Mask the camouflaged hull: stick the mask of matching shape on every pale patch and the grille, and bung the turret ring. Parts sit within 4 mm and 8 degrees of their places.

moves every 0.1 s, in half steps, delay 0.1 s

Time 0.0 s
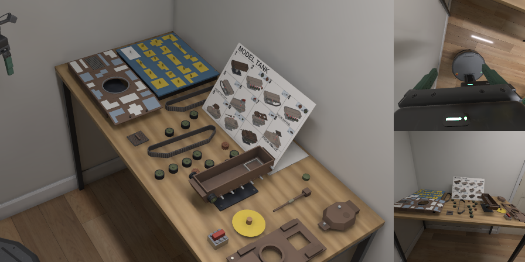C543 R340763602500600500581500442110e313657527

hold
R500498494
R500494489
R499482473
R499466453
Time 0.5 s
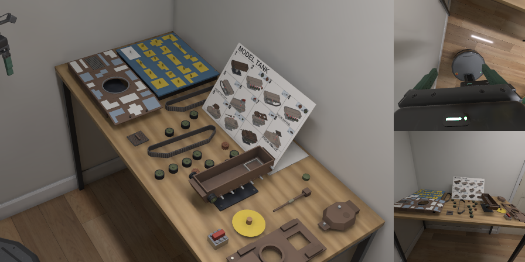C543 R340762601500600500581500442110e312657526

R500454434
R500446419
R497446419
R498452426
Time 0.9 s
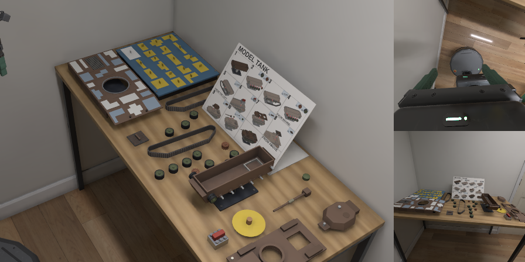C543 R339750584500600501581500442110e309656504

R500464448
R499480470
R500492489
hold
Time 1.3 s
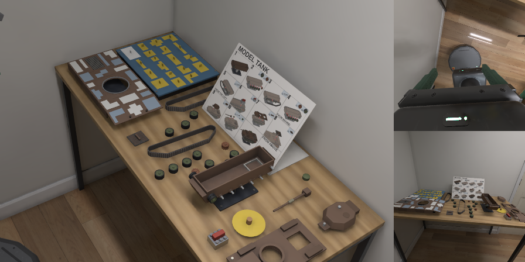C543 R339745576500600500581500442110e307657495

hold
hold
B503501499
B510502495
B519504490
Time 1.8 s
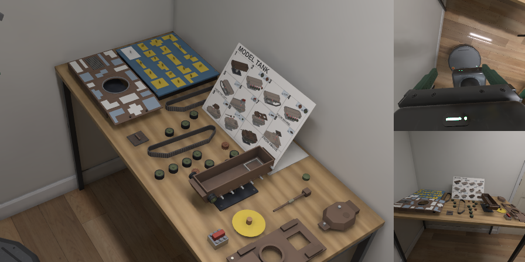C543 R339745576500600500581500442110e307657495

B529506485
B539507481
B547508476
B553510472
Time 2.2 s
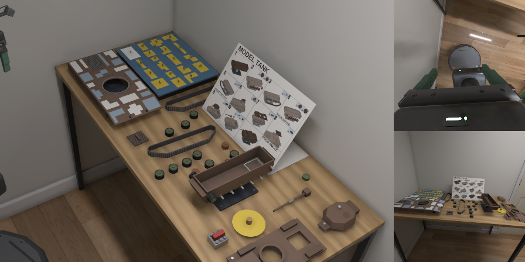C543 R347745585500600500579500439110e312657506

B559511470
B563512468
B566512466
B568512465
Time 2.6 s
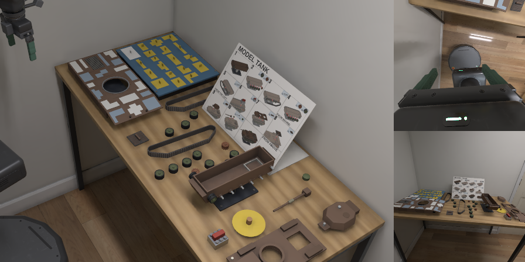C543 R369745606500600500572500431110e327657533

B569512465
B567512466
B564511467
B559510470
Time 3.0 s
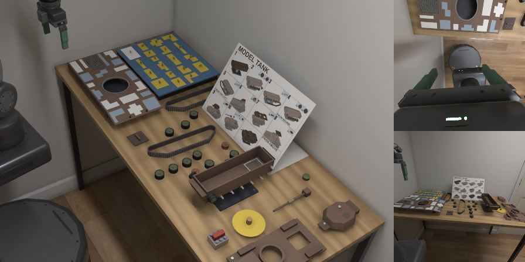C543 R390745623500600500566500425110e340657551

B554510472
B547509476
B539507480
B530506485
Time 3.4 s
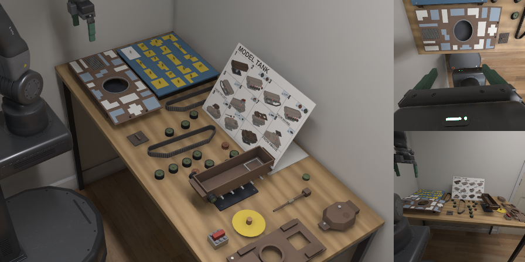C543 R411745637500600500559500419110e354657570

B521504489
B511502494
hold
hold
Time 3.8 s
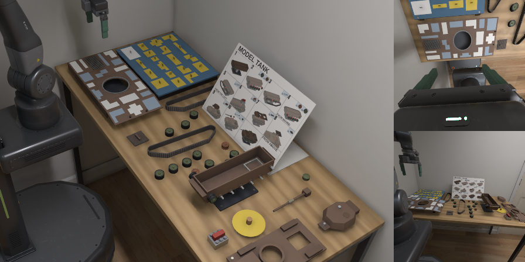C543 R420745642500600500556500417110e361657576

hold
hold
hold
R505504503500500500460
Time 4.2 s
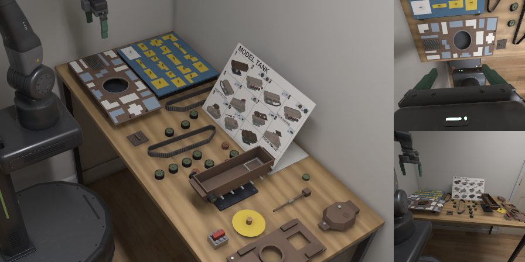C543 R419745642500600500556500417110e361657576

R514512507500500500460
R536526517500500500460
R559542526
R577556535500500500460
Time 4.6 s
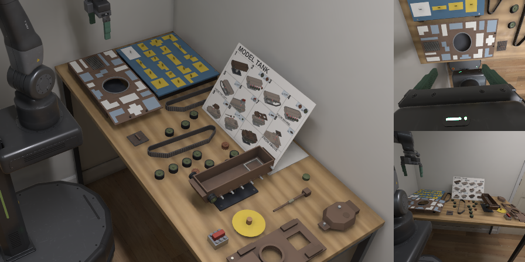C543 R423748643500600500556500417100e363656581

R587564540500500500460
R591568542501502498460
R591568542501502498466
R592568540
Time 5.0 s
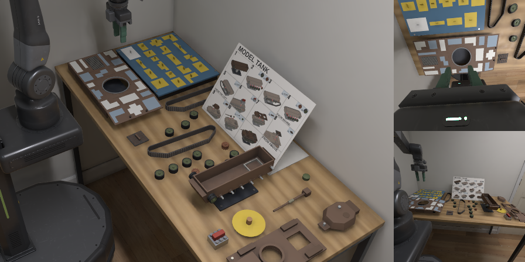C543 R440761651499600500556500417031e378656601

R592568540
R591568542
R589566541
R589566541
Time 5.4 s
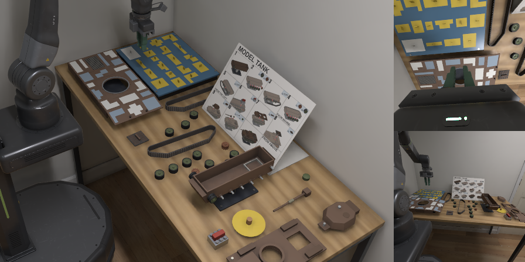C543 R460776660499600500556500417017e397663619

R587566540
R580566536
R568566530
R543566521
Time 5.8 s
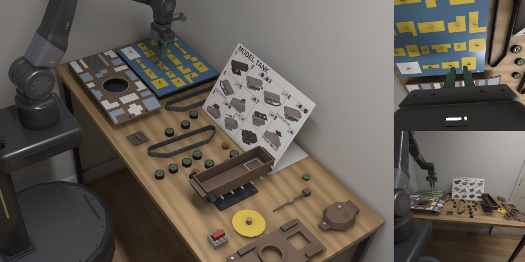C543 R479791669499600500556500417017e415675632

R522564510
R507558503
R500548500
R498532499
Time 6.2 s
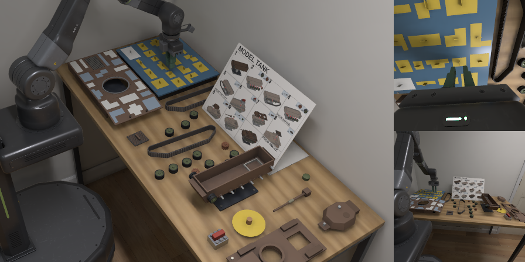C543 R485806672500600500556500417017e425685640

R498516499
hold
hold
hold
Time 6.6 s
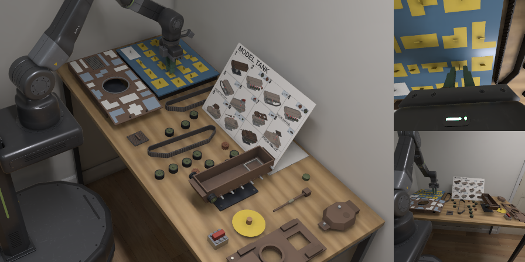C543 R485809672500600500556500417017e426686641

hold
hold
R497498496
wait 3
R500502500
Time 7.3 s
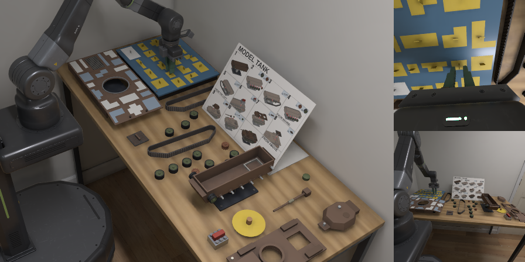C543 R485809672500600500556500417017e426686641

R500508500
R500514500
R499514497
R499510497
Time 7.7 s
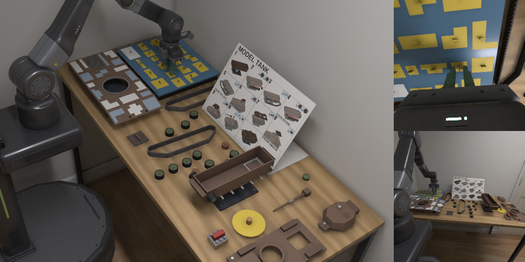C543 R485811672500600500556500417017e427687641

R498506499
hold
R498500499
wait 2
R500498500500500500483
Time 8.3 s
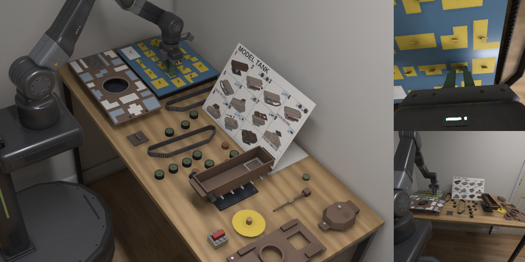C543 R485813672500600500556500417017e427688642

hold
hold
hold
hold
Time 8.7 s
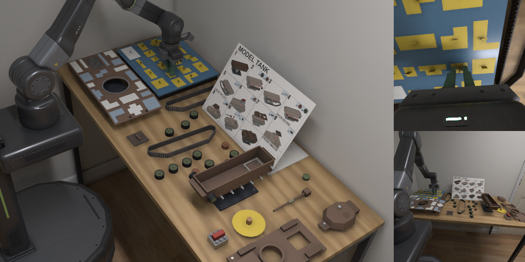C543 R485813672500600500556500417014e427688642

hold
R499492497
R499480497
R498464495500504500500
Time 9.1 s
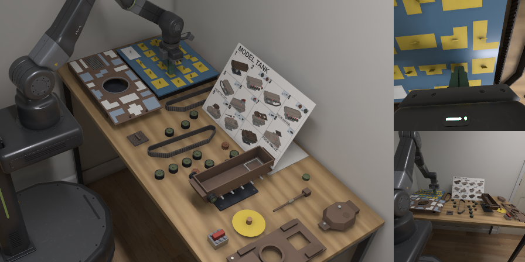C543 R485812672500600500556500417001e427688642

R494448490500510500500
R485446475500528500500
R472456453500552500500
R461472434500576500500
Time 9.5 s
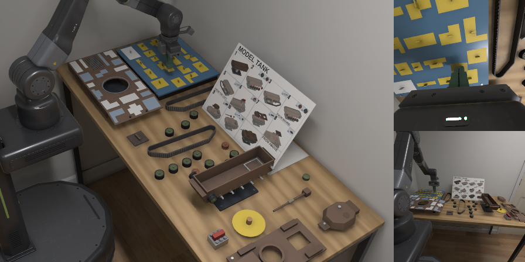C543 R482801666500600500537500407001e421680635

R452486419500592500500
R447496412500600500500
R446500410500602500500
R449502413500600500500
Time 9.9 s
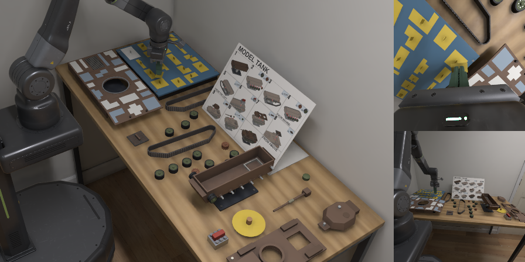C543 R473800651500600500476500403001e416673628

R451504417499596502500
R458508431499580502500
R470510452500556500500
R483514472498532499500
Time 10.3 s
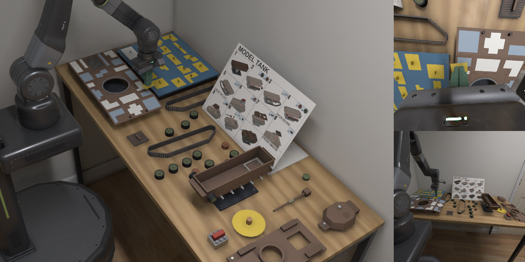C543 R464801635500600501423500437001e411668619

R493516488498514499500
R497514496
R498510499
hold
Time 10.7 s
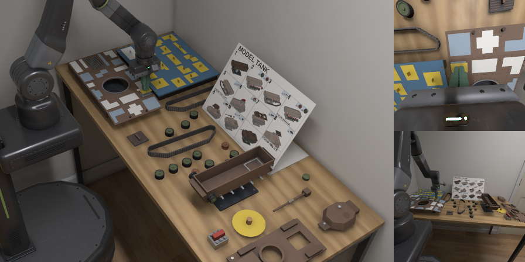C543 R462804632500600500417500445001e413669619

hold
R498500499
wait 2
R497506501
R499512502
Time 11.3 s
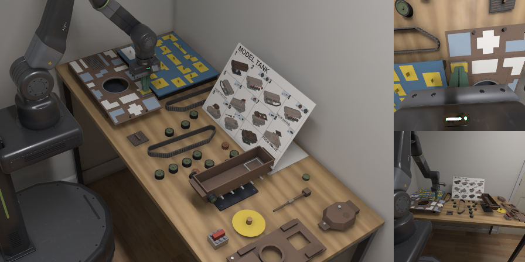C543 R462805633500600500417500445001e413669620

R500514500
R500512500
R498510499
R498506499
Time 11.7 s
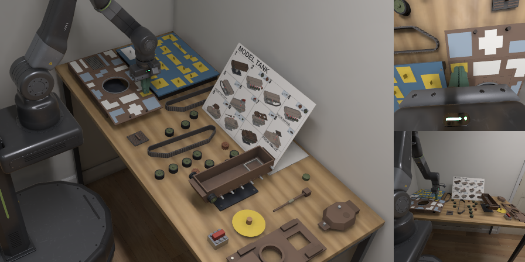C543 R463808633500600500417500445001e415670621

hold
hold
R498500499
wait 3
R498500499500500500516
R498502499
hold
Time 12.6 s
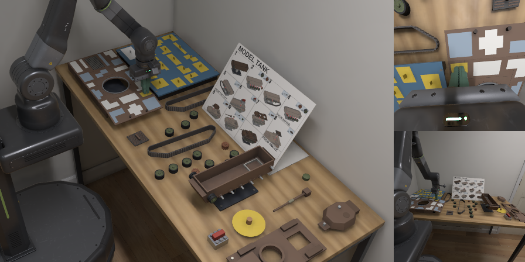C543 R463808633500600500417500445001e415670621

hold
R498500499
hold
R498496499
R498490499
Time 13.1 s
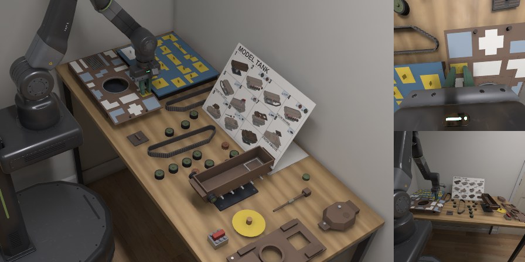C543 R462808633500600500417500445017e415671621

R500482500
R505474504
R517470515
R536474531
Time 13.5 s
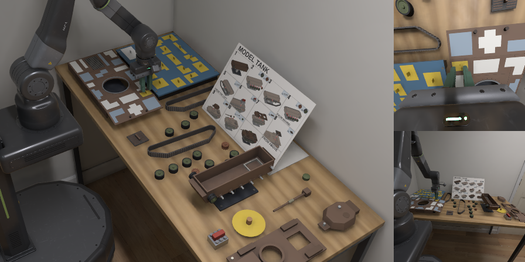C543 R464803634500600500417500445017e413669620

R553482546
R568492557
R575498565
R579502567
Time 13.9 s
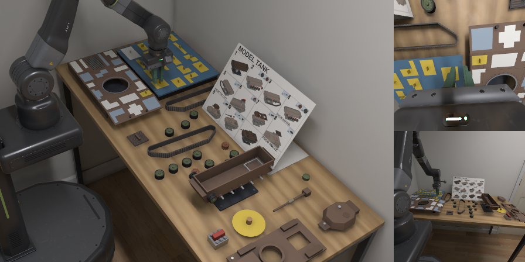C543 R478801646500600500417500445017e419674625

R574506562
R565514554
R549522541
R526530524
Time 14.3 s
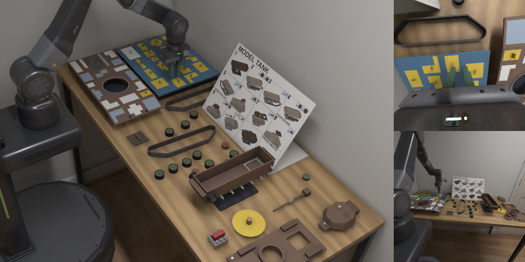C543 R492804658500600500417500445017e428683633

R510532511
R503532504
R500528500
R499522497
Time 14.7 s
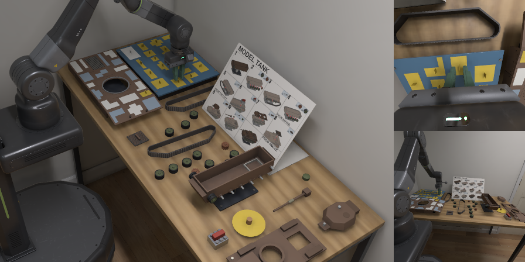C543 R494811659500600500417500445017e431687635

R496512498
R496504498
R498500499
hold
hold
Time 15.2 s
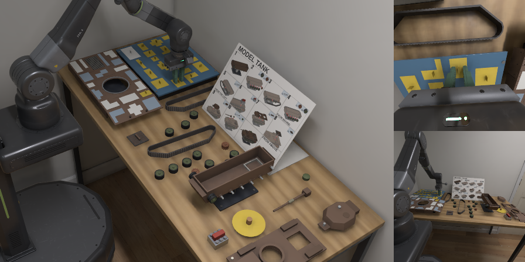C543 R494813659500600500417500445017e433688636

R498498499500500500483
hold
hold
hold
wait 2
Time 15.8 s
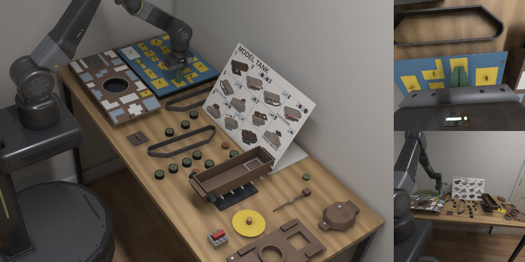C543 R494813659500600500417500445001e433688636

R498494499
R498480499
R496464498
R490450497
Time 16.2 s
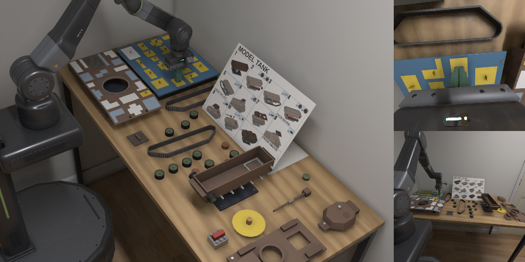C543 R494812659500600500417500445001e432688635

R472448498
R442454496
R415468497
R393484495
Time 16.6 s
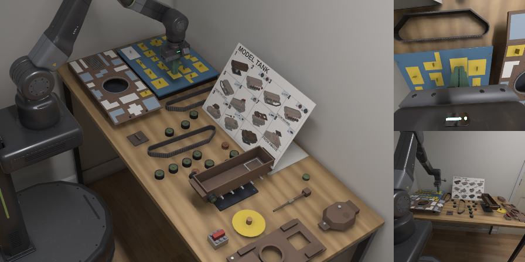C543 R487802659500600500417500444001e424680632

R381494494
R376498494
R378498495
R378500495
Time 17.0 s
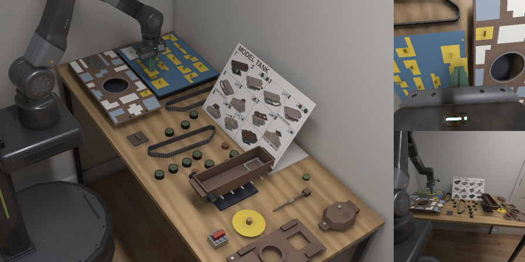C543 R463800658501600500417500445001e410671629

R379500493
R379498493
R379498493
R376498494
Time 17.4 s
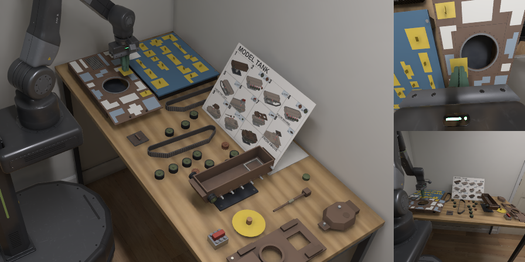C543 R437800657501600500417500445001e395665626

R381500494
R387504494
R401508494
R428512497
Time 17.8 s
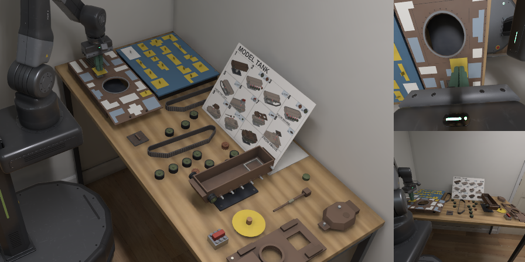C543 R412800656501600500417501445001e381661622

R458516500
R482518500
R496516500
R500512500
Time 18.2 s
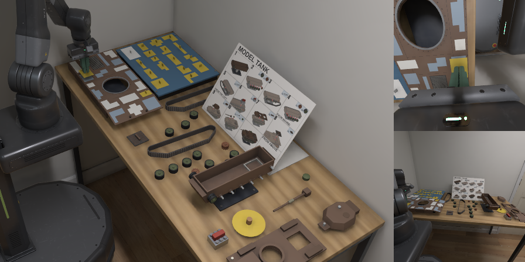C543 R401804655501600500417500445001e377661625

R500506500
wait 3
R501500498
hold
R502502496
